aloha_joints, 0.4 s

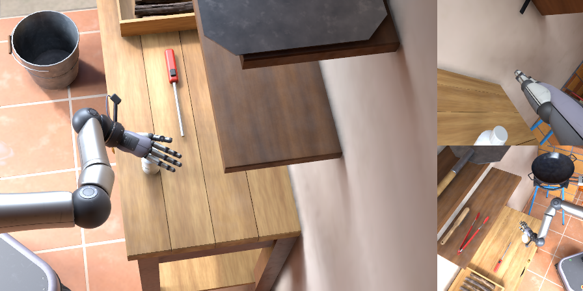R joints 88 55 66 103 29 103 -30, 524 -341 121, 39 -36 -85, 0 -92 39, 25, tips 47 87 62, 22 121 81, 4 129 86, -15 121 82. Torso joints 801. Camera -60 -825 1789, 37 20 -91, 58 -81 6
[1.535, 0.955, 1.145, 1.792, 0.515, 1.790, -0.526, 0.31, 0.047, 0.087, 0.062, 0.022, 0.121, 0.081, 0.004, 0.129, 0.086, -0.015, 0.121, 0.082, 0.801]

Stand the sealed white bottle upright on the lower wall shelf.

[1.485, 1.061, 1.190, 2.004, 0.466, 1.830, -0.152, 0.31, 0.047, 0.087, 0.062, 0.022, 0.121, 0.081, 0.004, 0.129, 0.086, -0.015, 0.121, 0.082, 0.801]
